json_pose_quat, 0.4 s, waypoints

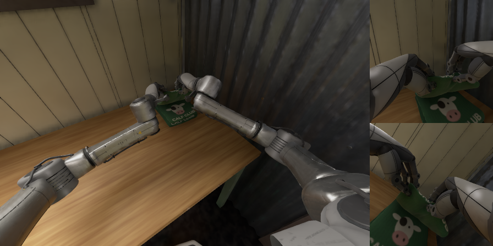R 789 -160 164, 50 16 -85, 79 30 53, 1, tips 18 46 132, 23 63 136, 7 63 135, -11 57 132. L 775 -86 158, 46 -57 -68, -88 -19 -44, 3, tips 18 -46 132, 26 -64 136, 7 -65 136, -11 -58 131. Base. Head -14 45. Camera 136 -21 594, 69 -17 -71, -25 -97 0
{"right": {"position": [0.789, -0.160, 0.164], "rotation": [0.169, 0.549, 0.790, 0.215], "gripper": 0.001, "thumb": [0.018, 0.046, 0.132], "index": [0.023, 0.063, 0.136], "middle": [0.007, 0.063, 0.135], "ring": [-0.011, 0.057, 0.132]}, "left": {"position": [0.775, -0.086, 0.158], "rotation": [0.048, 0.661, -0.636, 0.395], "gripper": 0.003, "thumb": [0.018, -0.046, 0.132], "index": [0.026, -0.064, 0.136], "middle": [0.007, -0.065, 0.136], "ring": [-0.011, -0.058, 0.131]}, "base": [0.000, 0.000, 0.000], "head": [-0.248, 0.779]}

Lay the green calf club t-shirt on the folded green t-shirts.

{"right": {"position": [0.767, -0.166, 0.133], "rotation": [0.156, 0.544, 0.799, 0.202], "gripper": 0.000, "thumb": [0.020, 0.070, 0.121], "index": [0.022, 0.043, 0.128], "middle": [0.006, 0.054, 0.131], "ring": [-0.011, 0.056, 0.131]}, "left": {"position": [0.755, -0.092, 0.129], "rotation": [0.058, 0.676, -0.632, 0.375], "gripper": 0.000, "thumb": [0.020, -0.069, 0.121], "index": [0.022, -0.046, 0.128], "middle": [0.006, -0.054, 0.131]}, "base": [0.000, 0.000, -0.001]}
